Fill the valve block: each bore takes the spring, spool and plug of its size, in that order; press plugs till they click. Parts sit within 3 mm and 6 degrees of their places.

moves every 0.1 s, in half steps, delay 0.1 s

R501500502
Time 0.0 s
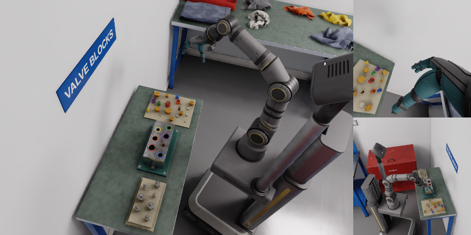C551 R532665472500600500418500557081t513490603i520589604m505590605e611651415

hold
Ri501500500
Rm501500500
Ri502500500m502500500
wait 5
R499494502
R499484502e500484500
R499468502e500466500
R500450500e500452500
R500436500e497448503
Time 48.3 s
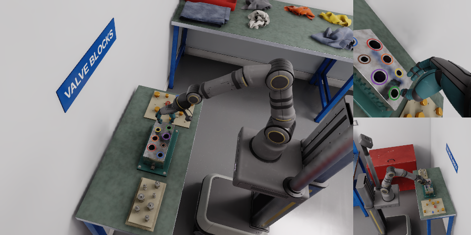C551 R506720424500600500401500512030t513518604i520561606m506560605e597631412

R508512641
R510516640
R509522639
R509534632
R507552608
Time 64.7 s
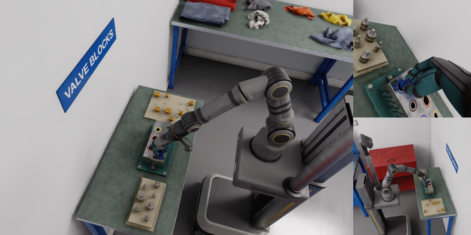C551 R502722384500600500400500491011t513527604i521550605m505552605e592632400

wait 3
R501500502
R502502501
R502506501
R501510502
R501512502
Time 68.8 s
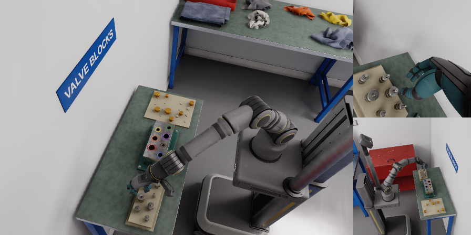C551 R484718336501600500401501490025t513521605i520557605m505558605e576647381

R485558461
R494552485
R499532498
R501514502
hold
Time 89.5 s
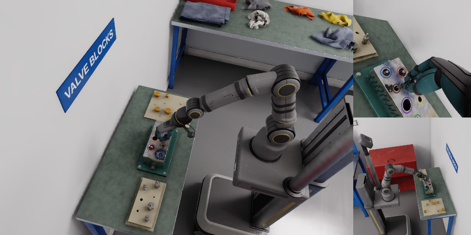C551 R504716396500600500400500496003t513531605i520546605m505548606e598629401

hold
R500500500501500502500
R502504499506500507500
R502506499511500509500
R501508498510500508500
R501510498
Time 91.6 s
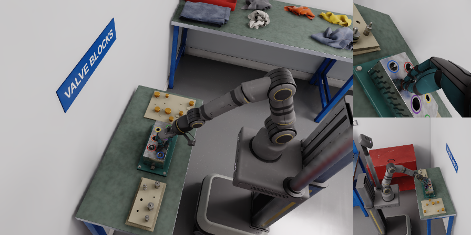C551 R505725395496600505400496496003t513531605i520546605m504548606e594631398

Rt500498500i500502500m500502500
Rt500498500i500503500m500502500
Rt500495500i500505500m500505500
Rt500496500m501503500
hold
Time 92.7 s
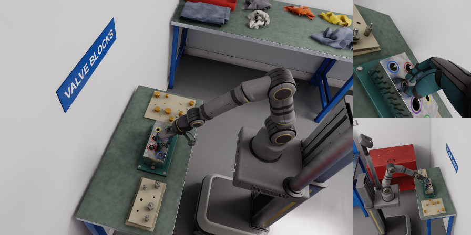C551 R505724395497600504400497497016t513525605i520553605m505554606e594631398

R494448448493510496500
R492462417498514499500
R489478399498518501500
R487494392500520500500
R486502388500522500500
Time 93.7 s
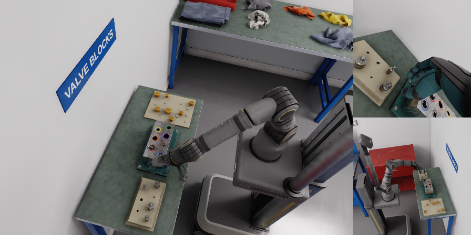C551 R500720358500600500402500521026t513520605i520559605m505559606e591635381

R498552486498504501500
R499532498
R501516502
hold
hold
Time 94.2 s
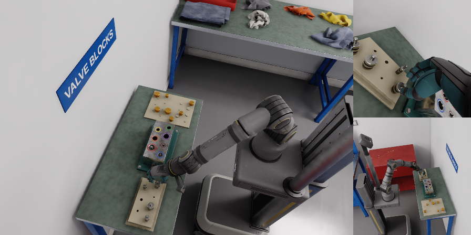C551 R500729354500600500403500523026t513520605i520559605m505559606e587639376

hold
R501510502
R501524502
R501536502
R501538502t500505500i500497500m500496500
R499528504t500507500i500494500m500494500
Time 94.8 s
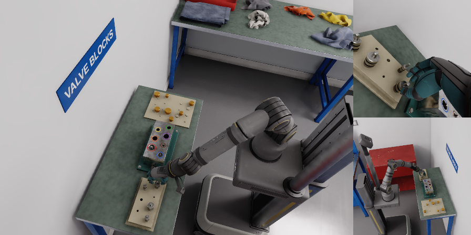C551 R500732354500600500403500523026t513520605i520559605m505559606e586640374

R501516502m500494500
R501506502t500502500i500494500m500494500
R501504502t500502499i500498500m500498499
Rt500508498i499497499m500496498
R499504502t501514496i499496498m500495497
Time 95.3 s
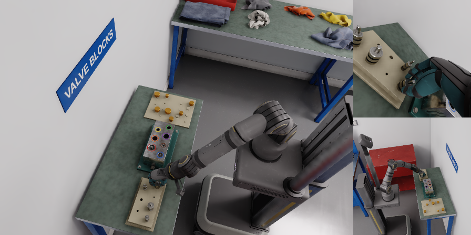C551 R500736354500600500403500523017t513524605i521553606m505553606e585642372

Rt501517495i499494498m500493497
hold
R501498502t501515495
R501492502
R501474502
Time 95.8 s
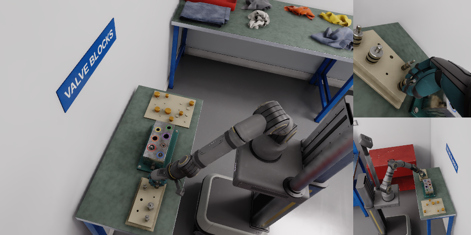C551 R500737355500600500403500523015t513526605i521553605m505553605e585642372

R500452506500498500500
R496428524
R494416545500496500500
R493416572500494500500
R492424591500492500500
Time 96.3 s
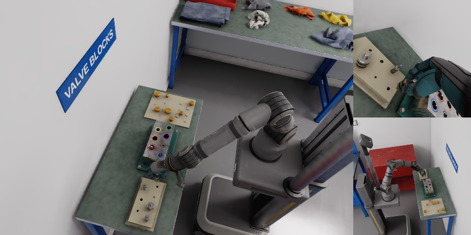C551 R499724359500600500402500521015t513526604i521553605m505554606e588638378

R489432605500492500500
R487436609500492500500
R488442613500492500500
R488448615500490500500
R487460620500490500500
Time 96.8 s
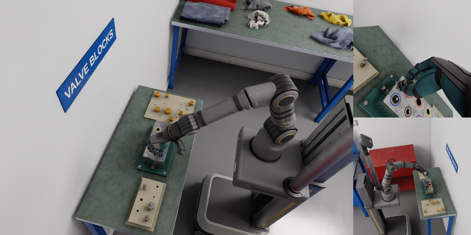C551 R497710382500600500401500515015t513526604i521553605m505554606e594631392

R487476618500490500500
R489506603500492500500
R493536579500494500500
R496552547
R498552521
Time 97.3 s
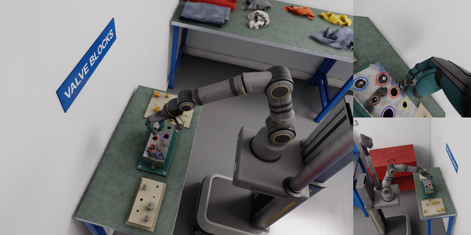C551 R495710403500600500400500509015t513526604i521553605m505554606e593631401

R500536506
hold
hold
hold
Rt501513496i498493498
hold
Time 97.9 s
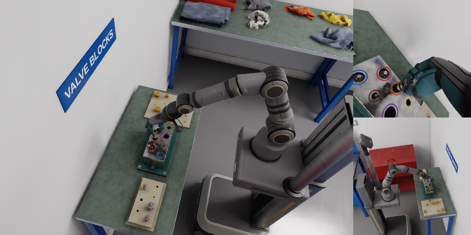C551 R495716405500600500400500509015t513526604i521553605m505554606e590632402

R499502502
R499506502
R499510502
R501512502
R501514502
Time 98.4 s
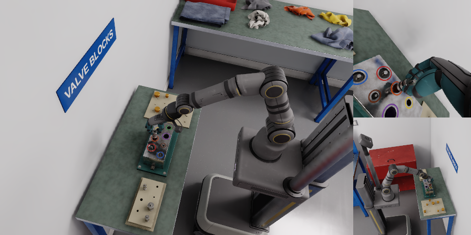C551 R495717405500600500400500509015t513526604i520553606m505554606e590633402

R501514502
R501512502
R500512500
R500512500
R500514500
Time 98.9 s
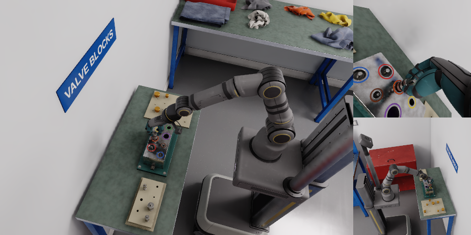C551 R495720405500600500400500509015t513526604i520553606m505554606e588634402

R501514502
R501512502
R501512502
R501512502
R501510502
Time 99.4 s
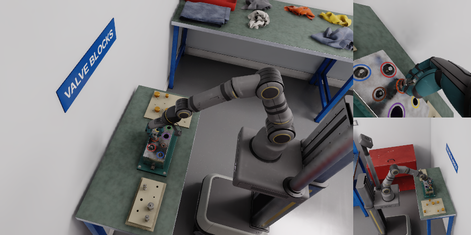C551 R495723405500600500400500509015t513526604i520553606m505554606e587634402

R500508500t500510497i499494498m500494498
Rt500503499i500498499m500498499
Rt500499500i500501500m500501500
R501500502t500499500i500502500m500502500
Rt500499500i500502500m500502500
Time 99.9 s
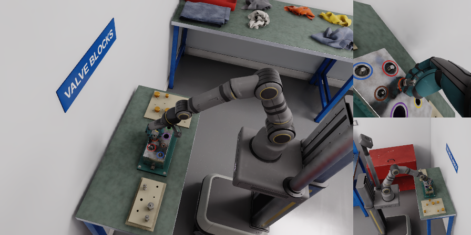C551 R495725405500600500400500509017t513525605i520553605m505554606e586635402

Rt500498500i500503500m500502500
Rt500496500i500504500m500503500
Rt500497500
hold
hold
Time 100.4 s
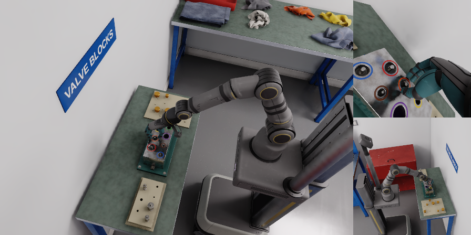C551 R495725405500600500400500509025t513521605i520558605m505558606e586635402

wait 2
R499480496
R500462485t500498500i500501500m500502500
R499450459
R501452427i500501500
R501464398i500501500
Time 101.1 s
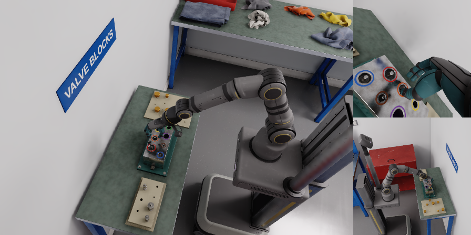C551 R495719400500600500400500509028t513519605i520559605m505560606e589633401

R500474380t500499500
R500486371
R499492369
R501498369
R499498369
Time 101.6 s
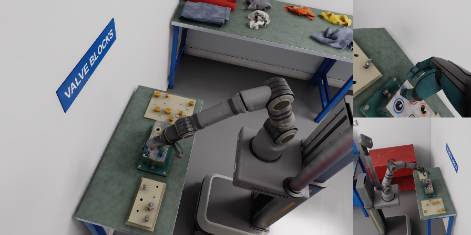C551 R495715374500600500400500509029t513519605i520560605m505560606e590633389

R501500367
R499500369
R501506369
R501514375
R501540398
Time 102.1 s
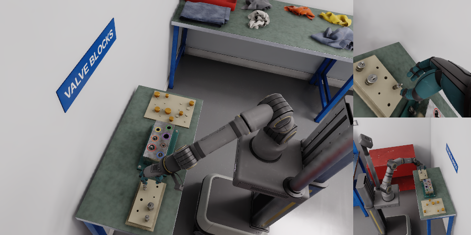C551 R495715345500600500400500509029t513519605i520560605m505560606e588638377

R499562430
R500570463
R500560485
R499538498
R501518502
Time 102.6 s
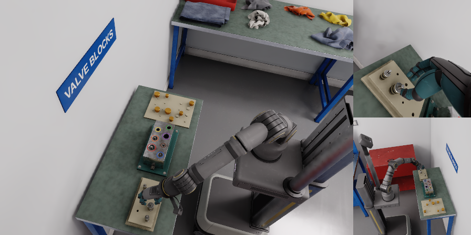C551 R495728332500600500400500509029t513519605i520560605m505560606e584647367

hold
hold
hold
R499510502
R501524502
R501536504
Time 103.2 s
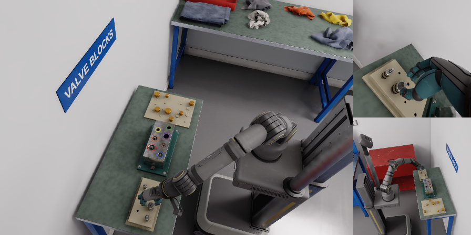C551 R495729332500600500400500509029t513519605i520560605m505560606e583648366

R501538504t500503500i500497500m500496500
R499528502t500506500i500494500m500494500
R501516502m500494500
R500506500t500505500i500494500m500494499
R501502502t500499500i500494500m500498499
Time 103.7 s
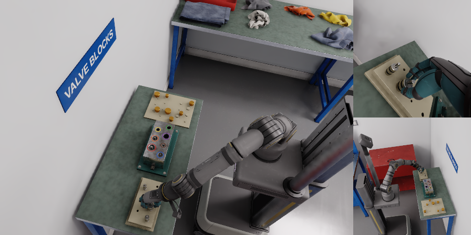C551 R495736332500600500400500509021t513522605i520556606m505556606e582651364

R501502502t500503499i499498499m500497499
R501504502t501509497i499497498m500496498
Rt501514496i499496498m500495498
Rt501511497i499497499
R499498502t501511497i499496499
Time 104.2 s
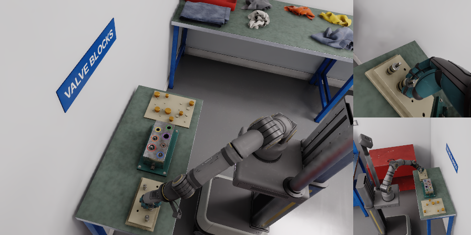C551 R495737332500600500400500509018t513523604i520554605m505554605e582651364

R499492502t501512497i499495499m500494498
R499472502t501513497i499494499
R500450506
R505428526t501513496i499494498
R510418551
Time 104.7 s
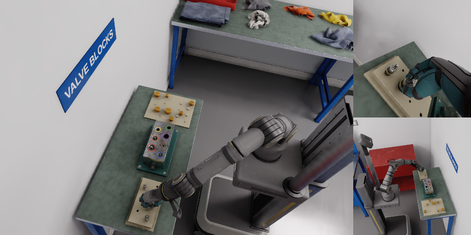C551 R495733332500600500400500509018t513524604i520554606m506554605e583649365

R514422579
R515432600500498500500
R517442614
R518446617
R520450619
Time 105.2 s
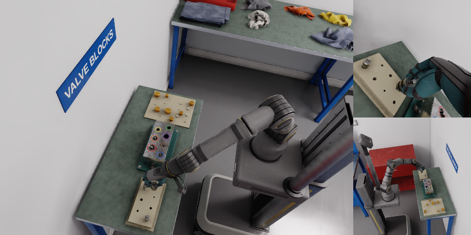C551 R497718349499600499400500508018t513524604i520554605m506554605e589637377

R521454621
R521462623
R520468625
R520476625
R521482627501498498500
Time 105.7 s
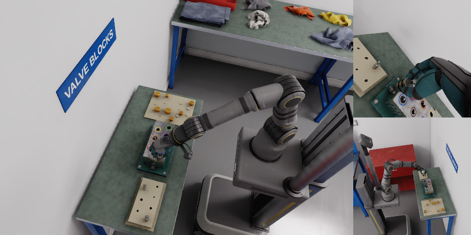C551 R502708375499600499400499508018t513524604i520554605m506554605e598629391

R521488627
R520494625
R518516609
R515540585
R508552552
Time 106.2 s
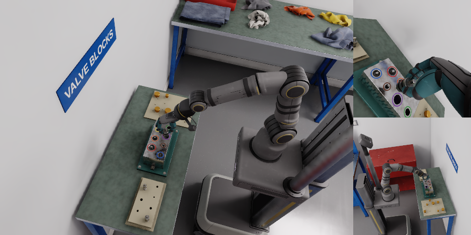C551 R506707402500600500400500507018t513524604i520554605m506554605e603627399

R503552526
R500534508
R501518502
hold
hold
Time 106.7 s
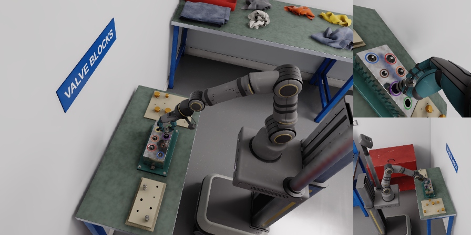C551 R507716408500600500400500507018t513524604i520554605m506554605e600628400

hold
R500500500
R499504502
R499508502
R499512502
R499512502
R501512502
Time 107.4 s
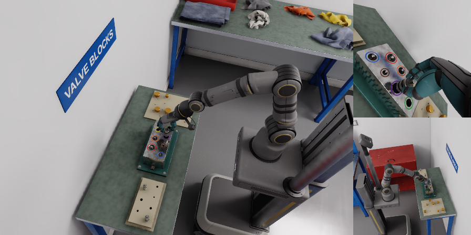C551 R507717408501600500400501507018t513524604i520554605m506554605e599629400

R500512500
R500512500
R500512500
R501514502
R501514502
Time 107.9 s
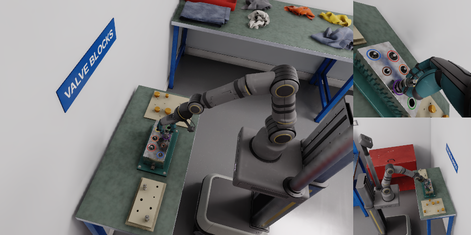C551 R507720408500600500400500507018t513524604i520554605m506554605e597629401

R501514502
R501512502
R501512502
R500510500
R500510500
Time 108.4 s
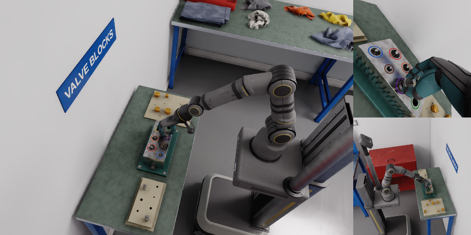C551 R507724408500600500400500507018t513524604i520554605m506554605e596630401

Rt501506499i500497499m499496499
R501504502t500499500i500499500m500499500
Ri500501500m500501500
Rt500499500i500502500m501502500
Rt500499500i500503500m500503500
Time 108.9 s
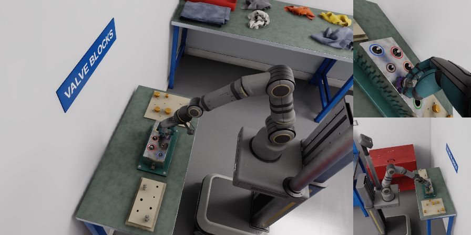C551 R507725408501600500400501507021t513522604i520555605m506555606e595630401

Rt500498500i500504500m500504500
hold
Rt500498500
hold
hold
hold
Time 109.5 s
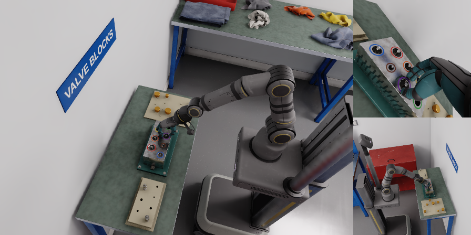C551 R507725408500600500400500507027t513520604i520559605m506559606e595630401

hold
R498480501
R496460493t500503500i500497500m500496500
R489450466i500499500m500498499
R478454436t501508498i499497499m499496498
R468468407t500501500i500499500m500499500
R461480390t500504499i500497499m500497499
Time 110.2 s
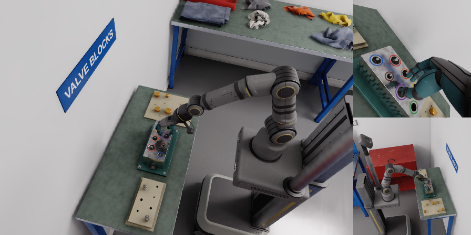C551 R505718403500600500400500507022t513523604i520557605m506556605e598629398

R459490381t500507498i500496499m500495499
R456494379t500499500i500501500m500500501
R456496377t500502500i500499500m500499500
R458500379t500495502i500501501m500502501
R458508379t500500501m500499499
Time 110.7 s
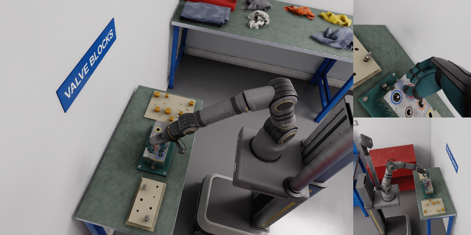C551 R496715378501600500400501507016t513527603i520555605m505554605e592633387

R460518385t500497501m500502501
R467540401
R475558426
R486564458
R493556483
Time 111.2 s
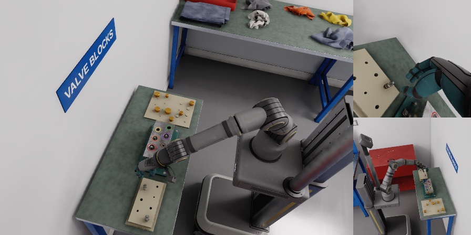C551 R489721354501600501400501507019t513524604i520555605m505555605e584642374

R497536497
hold
hold
hold
hold
